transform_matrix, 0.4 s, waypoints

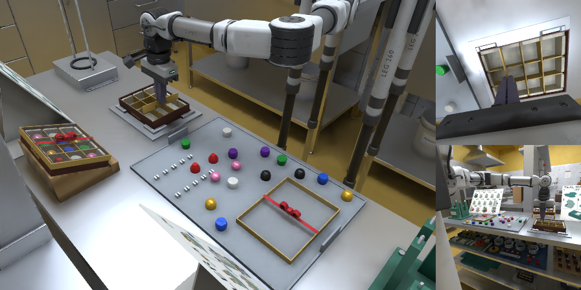R 664 -295 68, 5 -1 -100, -7 -100 0, 1. Camera 1209 397 604, -59 -50 -63, -66 75 1
matrix: 0.996 -0.065 0.055 0.664 -0.065 -0.998 -0.006 -0.295 0.055 0.002 -0.998 0.068; gripper: 0.001

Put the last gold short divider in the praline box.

matrix: 0.998 -0.065 0.001 0.665 -0.065 -0.998 -0.001 -0.295 0.001 0.001 -1.000 0.058; gripper: 0.000
